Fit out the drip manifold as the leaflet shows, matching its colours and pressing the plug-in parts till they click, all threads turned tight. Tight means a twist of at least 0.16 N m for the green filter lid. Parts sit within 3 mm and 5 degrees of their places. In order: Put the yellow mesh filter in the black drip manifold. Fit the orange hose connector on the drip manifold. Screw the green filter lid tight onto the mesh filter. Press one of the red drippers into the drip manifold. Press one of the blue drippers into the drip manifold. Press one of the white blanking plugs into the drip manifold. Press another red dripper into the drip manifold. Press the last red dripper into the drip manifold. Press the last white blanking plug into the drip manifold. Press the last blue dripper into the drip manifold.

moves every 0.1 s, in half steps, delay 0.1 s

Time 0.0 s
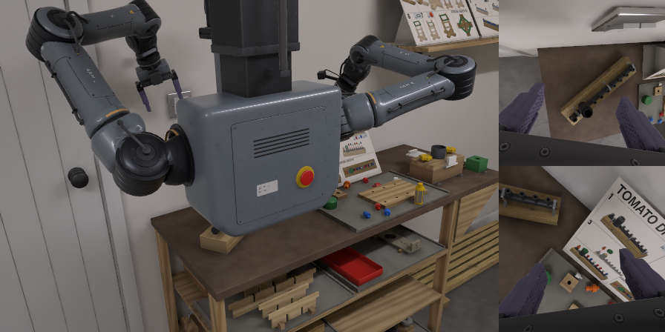C520 R560592610458584535517469594094e628544522 L430564576515594529594477526094e395505483

hold
R500496500 L500496500
R500486500e500486500 L500486500e500486500
R500472500e500470500 L500472500e500472500
R500460500e500462500 L500460500e500462500
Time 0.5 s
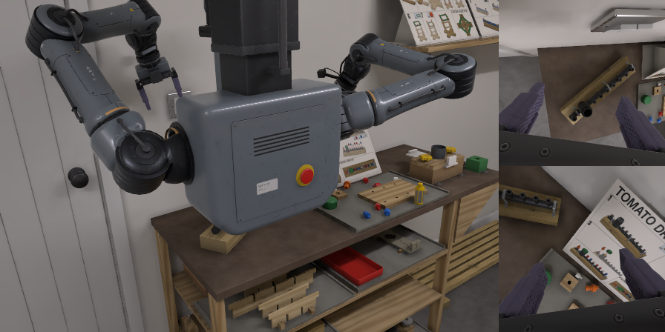C520 R560588610458584535517469594094e628541522 L430560576515594529594477526094e395502483

R500452500e501460502 L500452500e504458499
R500452500e499460503 L500452500e504456499
R501458502e500460500 L500458500e502458499
R500462500e500460500 L500462500e500460500
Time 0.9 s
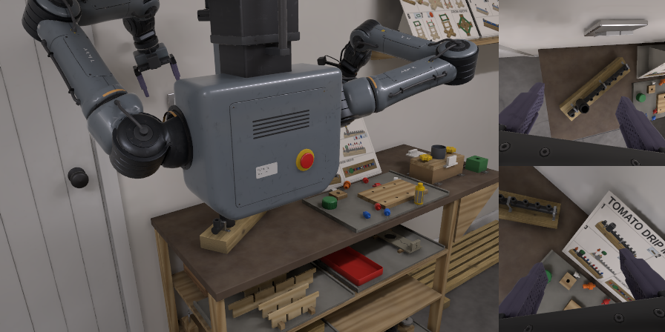C520 R560578610458584535517469594094e628532523 L430550576515594529594477526094e396493483

R500460500e500458500 L500462500e498460501
R500456500e500458500 L500458500e500458500
R500458500e500458500 L500458500e500458500
R500458500e500458500 L500458500e500458500
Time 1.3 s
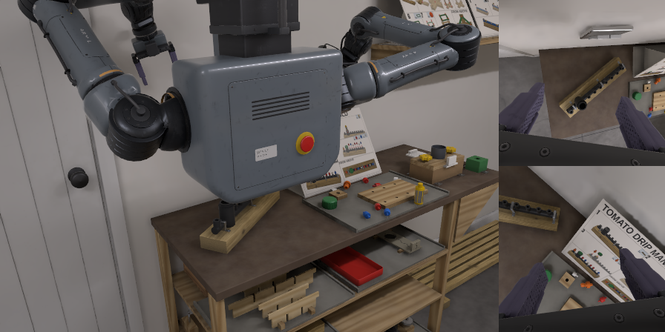C520 R560569610458584535517469594094e628523523 L430541576515594529594477526094e396484483

R500460500e500458500 L500460500e498460501
R500460500e500458500 L500460500e500460500
R500460500e500460500 L500462500e500460500
R500464500e500460500 L500466500e498462501
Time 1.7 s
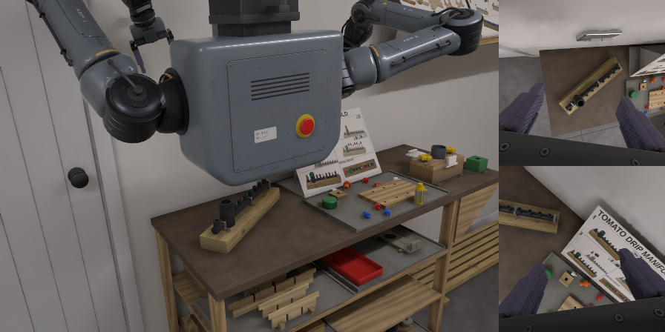C520 R560560610458584535517469594094e628514523 L430532576515594529594477526094e395475483

R500476500e501464497 L500474500e494466502
R500490500e501480497
hold
hold
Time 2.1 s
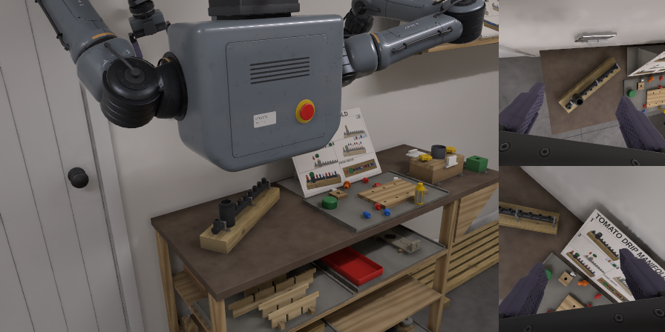C520 R560557610458584535517469594094e628509522 L430529576515594529594477526094e395471483

hold
R500498500
L500498500
B497497503
B490490509
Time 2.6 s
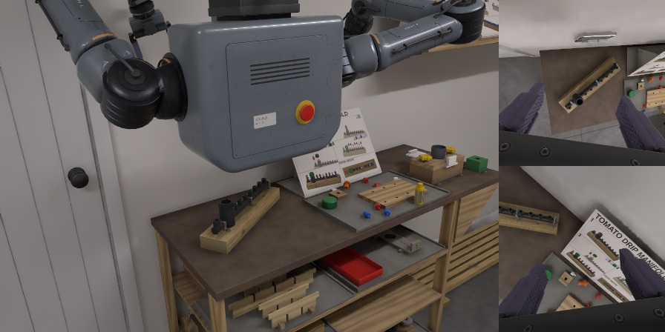C520 R560557610458584535517469594094e628509523 L430529575515594529594477526094e395470483

B481482516
B472474523
B465468529
B461462534
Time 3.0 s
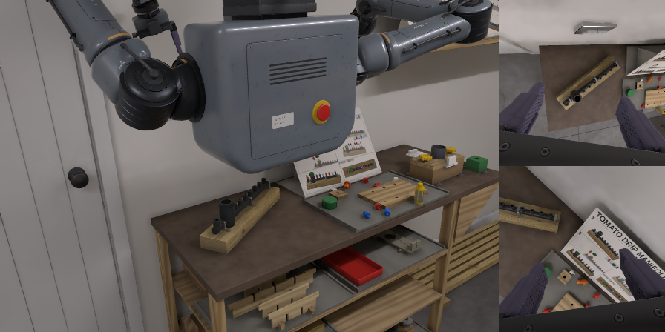C520 R564557610456584533512469594094e639509527 L436529568513594530592477531094e409470471

B457458537
B454455539
B454455540
B455456540
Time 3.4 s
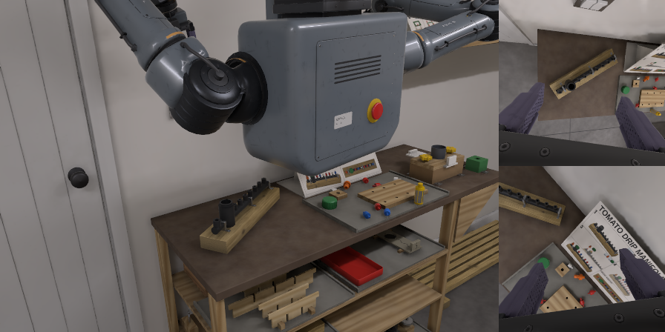C520 R575557610453584527500469595094e658509537 L453529552510594532587477543094e436470454

B457458538
B461462534
B466468529
B473475523
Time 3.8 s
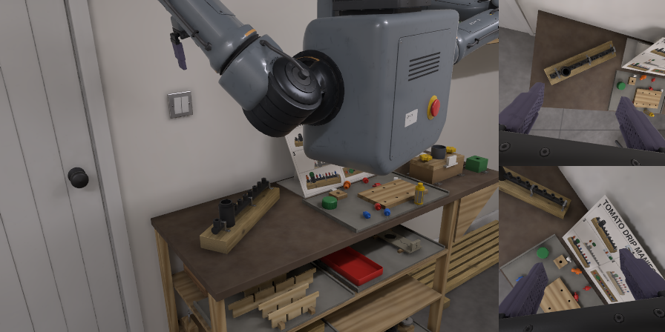C520 R582557611450584522491469595094e673509547 L467529542506594532583477551094e461470442

B481482517
B489489510
hold
hold
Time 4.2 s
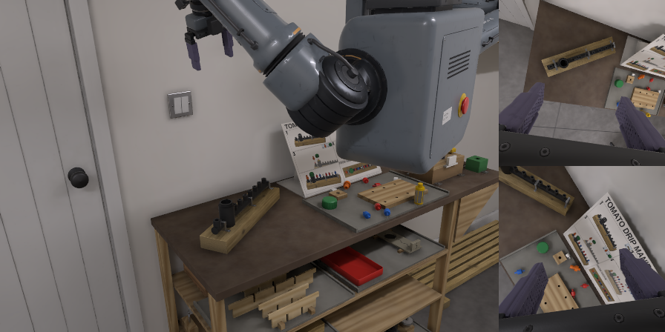C520 R586557612449584520486469594094e678509551 L473529538505594533580477555094e470470439

hold
hold
hold
hold
R505506502498504501500
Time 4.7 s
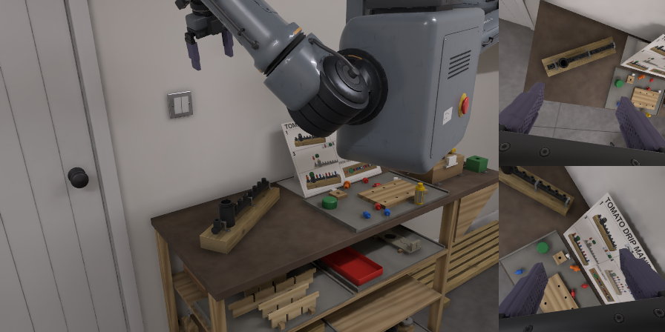C520 R585557612449584520486469594094e678509551 L473529538505594533580477555094e470470439

R511518507494514500500
R521534511491526499500
R531550514487536499500e506508493
R542562514482548498500e508512493
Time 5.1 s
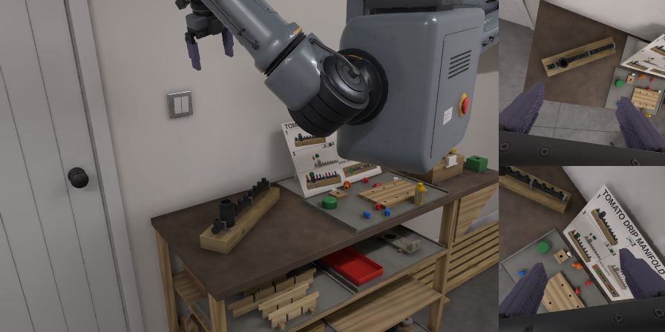C520 R589562614452585522500475597094e679510550 L473529538505594533580477555094e470470439

R552574514480558499500e509514490
R562586511480564499500e510518488
R570596504478572500500e511518485
R575602495478578500500e513516482
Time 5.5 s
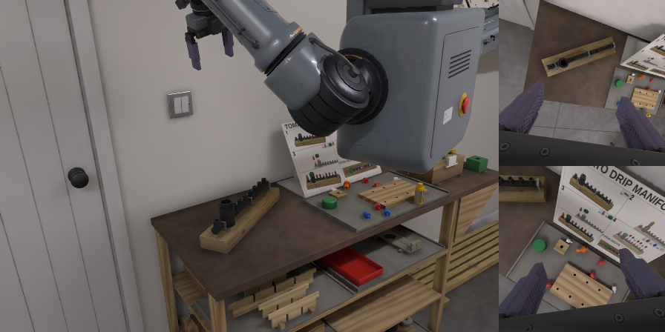C520 R603582617466590528550491586094e681514547 L473529538505594533580477555094e470470439

R580604485481580501500e510516481
R583604475483582500500e512522481
R581602465485582499500e514524480
R579600455487580499500e511524483
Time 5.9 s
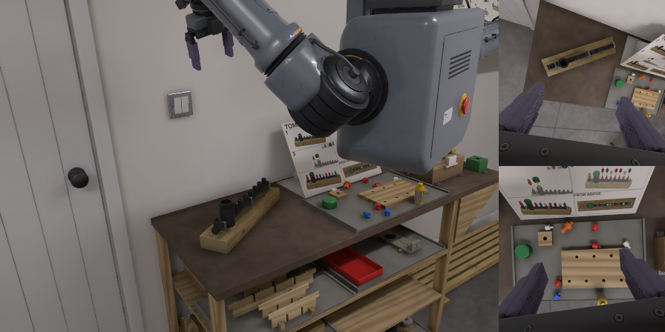C520 R618603613482593531587500548094e684518543 L473529538505594533580477555094e470470439

R575592448489578500500e510522481
R566582443491572499500e511522479
R559572441495564498500e510524481
R550562445497556497500e507518485
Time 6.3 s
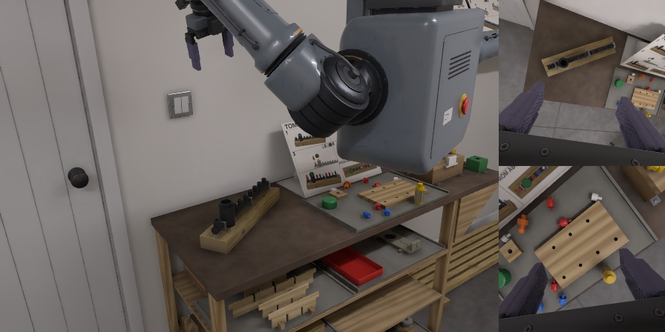C520 R634622601500596529600502494094e686523538 L473529538505594533580477555094e470470439

R540552448497548499500e505512485
R532538456499538498500e505512490
R522526468499526498500e504510492
R512516481499516498500
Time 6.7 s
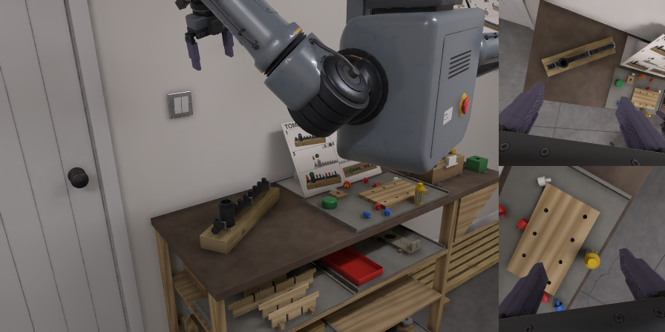C520 R642633590511596526592500461094e687526536 L473529538505594533580477555094e470470439

R505506492
hold
R502500499
hold
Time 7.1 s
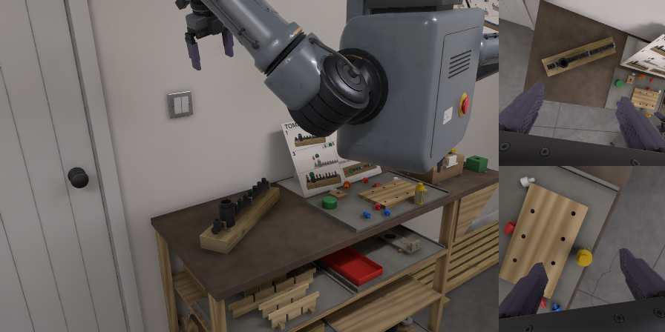C520 R644634589512596525590500456094e687526536 L473529538505594533580477555094e470470439

R500500500500500500460
R498502501500500500460 L498504494
R500506500500500500460 L492512486
R500514500 L484526470499500503500
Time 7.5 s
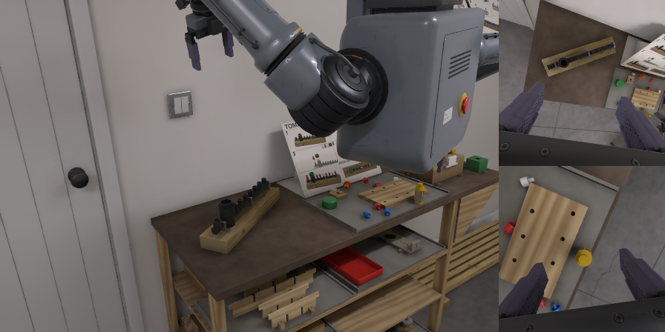C520 R644635589512596525590500456092e687526536 L472530536505594533580477555094e469471437

R500522500500500500460 L477538451
R500528500500500500460 L470550437496498506500
R500534500500500500467e496514512 L464558426495496508500
R501536502e493518511 L462564420493496509500
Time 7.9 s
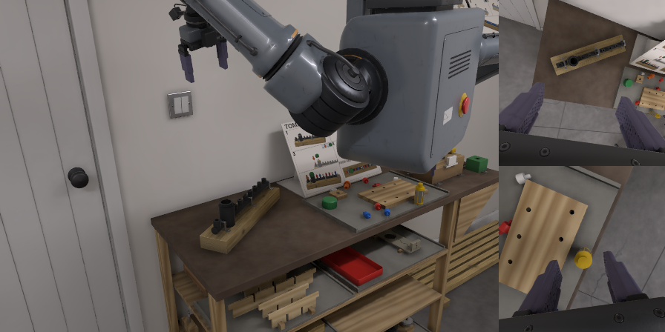C520 R644641589513596525590500456054e686528539 L466540523500595530581482556094e462475426

R498536501 L461564419493498509500
R500532500 L461564419493498509500e482522441
R500528500 L460560421493496509500
R500522500501500502500 L460564421493496511500
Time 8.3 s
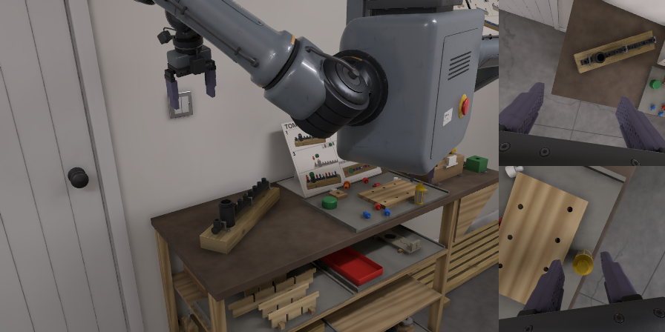C520 R644648589513596525590500456029e684531543 L457554506493596525580490559094e458480413

R500512500501500502477 L461564419493498511500
R500506500 L461562419493498509500
L460562421493496509500e490532446
R500502500 L462564420493496509500e493532447
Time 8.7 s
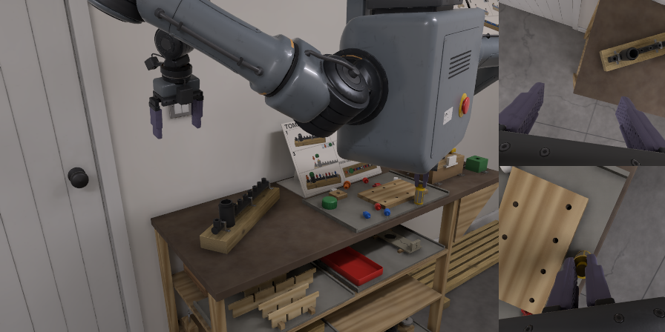C520 R644650589512596525590500456014e684531544 L448568488485597520579499561094e454488401

L461562419493496511500e494538445
L461562419493496511500e494542445
L461562419493498511500e497546446
Re503504497 L462562420493498509500
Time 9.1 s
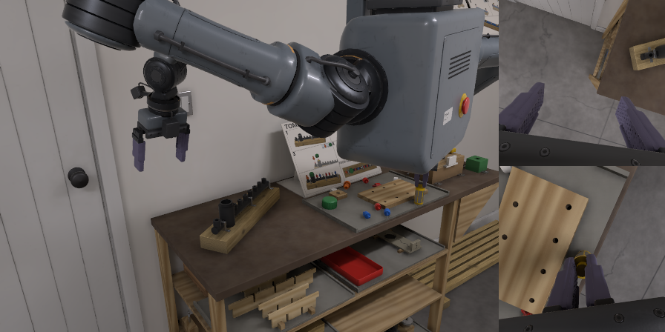C520 R644650589512596525590500456014e684531544 L439582470477596516578508562094e453497389

L462562420493496509500e500566442
L461562419493496511500e505576438
L462562420493496511500e510580436
L464556428495498508500e517570442
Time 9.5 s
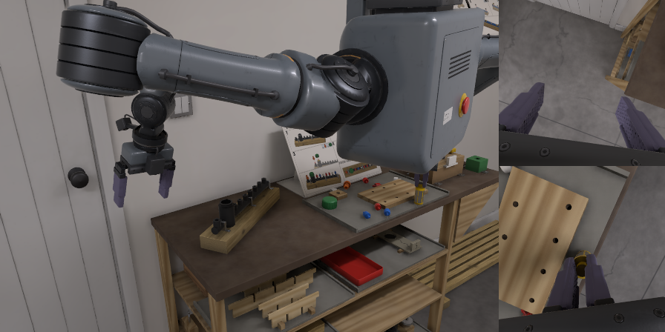C520 R644650589512596525590500456014e684532543 L431596453470595510575517564094e454513375

L469550435496498506500e522566445
L475536452498498505500e519552461
L484524468e514534475
L492510484
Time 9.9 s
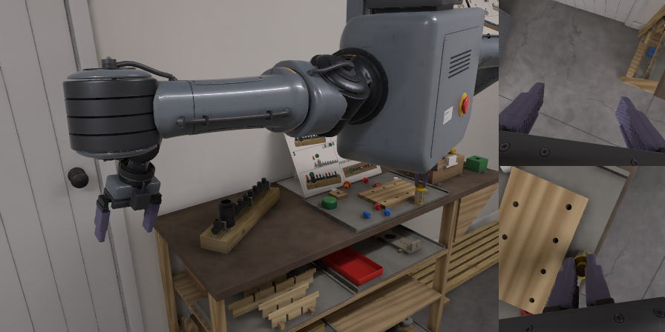C520 R644650589512596525590500456014e684532543 L425605442467594508574521564094e458524366

L498504494
hold
hold
hold
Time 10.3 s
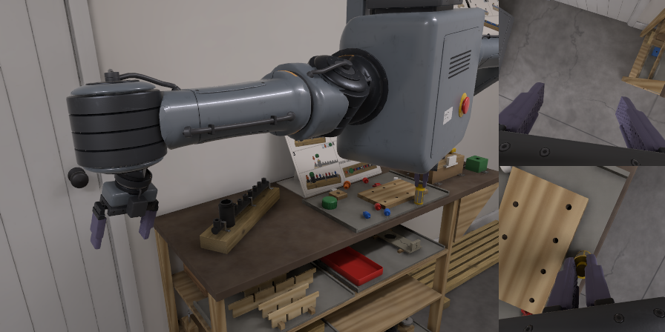C520 R644650589512596525590500456014e684531543 L425605441467594508574521564094e459525365

hold
hold
L498498501
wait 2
R500490500
R498474501
